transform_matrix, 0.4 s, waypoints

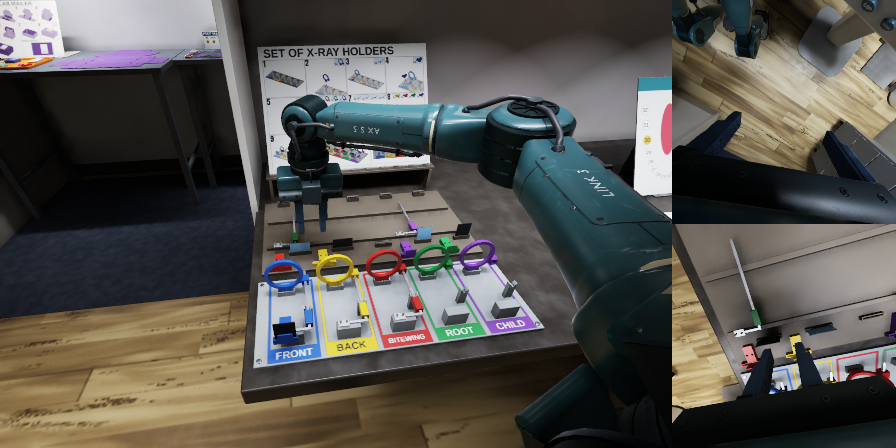R 566 -244 82, 0 0 -100, -35 -94 0, 30. L 285 379 242, 0 0 -100, 0 100 0, 110. Base. Head -29 37. Camera 105 -42 463, 70 -39 -60, -48 -87 0
right matrix: 0.936 -0.353 0.000 0.566 -0.353 -0.936 0.003 -0.244 -0.001 -0.003 -1.000 0.082; gripper: 0.030
left matrix: -1.000 -0.002 0.001 0.285 -0.002 1.000 0.000 0.379 -0.001 0.000 -1.000 0.242; gripper: 0.110
base: 0.000 0.000 0.000
head: -0.506 0.647

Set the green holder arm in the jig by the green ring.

right matrix: 0.936 -0.352 0.010 0.618 -0.352 -0.936 0.001 -0.226 0.009 -0.004 -1.000 0.049
left matrix: -1.000 -0.002 0.001 0.285 -0.002 1.000 -0.001 0.379 -0.001 -0.001 -1.000 0.242
head: -0.504 0.647
